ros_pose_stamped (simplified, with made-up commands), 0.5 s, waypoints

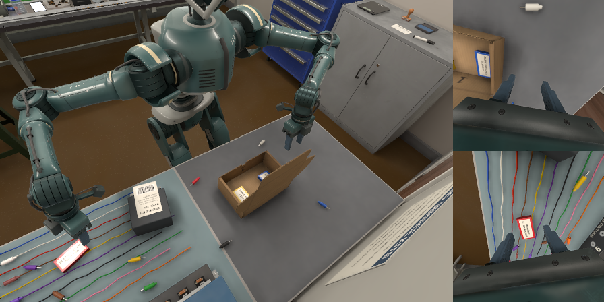R 179 -613 112, 1 -16 -99, 99 15 -1, 60. L 435 112 118, 15 -3 -99, 20 98 0, 54. Base. Camera 588 -535 813, -35 49 -79, 74 67 9
right_pose: {position: {x: 0.1787, y: -0.6132, z: 0.1116}, orientation: {x: 0.650, y: 0.755, z: -0.058, w: 0.058}}
right_gripper: {position: 0.0605}
left_pose: {position: {x: 0.4347, y: 0.1123, z: 0.1177}, orientation: {x: 0.102, y: 0.992, z: -0.006, w: 0.074}}
left_gripper: {position: 0.0542}
base: {forward: 0.0000, left: 0.0000, turn_left: 0.000}

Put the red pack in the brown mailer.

right_pose: {position: {x: 0.1768, y: -0.6198, z: 0.1114}, orientation: {x: 0.657, y: 0.749, z: -0.061, w: 0.062}}
left_pose: {position: {x: 0.4354, y: 0.1178, z: 0.1175}, orientation: {x: 0.102, y: 0.992, z: -0.004, w: 0.074}}
base: {forward: -0.0002, left: -0.0004, turn_left: -0.001}
